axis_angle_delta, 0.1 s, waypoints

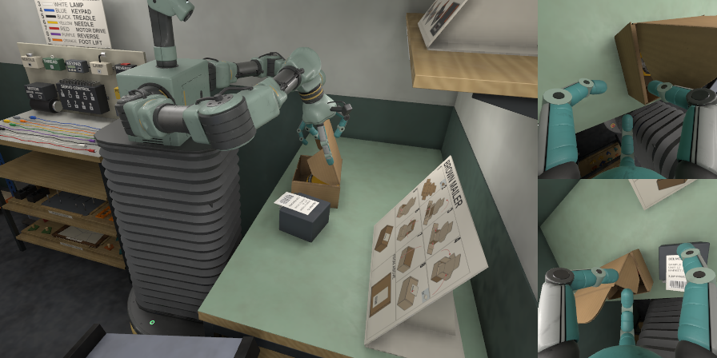R 546 -82 258, 36 27 -89, -77 -44 -45, 68, tips 0 -22 133, 71 41 147, -19 11 133. L 482 229 121, 16 -48 -86, 29 -81 51, 65, tips 0 40 142, 35 -20 142, -35 -20 143. Base. Camera 571 -1003 645, -19 85 -49, 98 22 1

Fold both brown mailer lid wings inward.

right position: 4.0 3.4 4.1; rotation: 0.15 0.23 -0.96 30.3; thumb: 0.0 -0.1 0.0; index: -0.1 0.0 0.0; middle: 0.0 0.0 0.0
left position: 0.6 -0.5 -0.8; rotation: -0.05 0.64 0.77 14.7; gripper: 6.4; thumb: 0.0 0.0 0.0; index: 0.0 0.0 0.0; middle: 0.0 0.0 0.0
base: 0.0 0.1 0.0
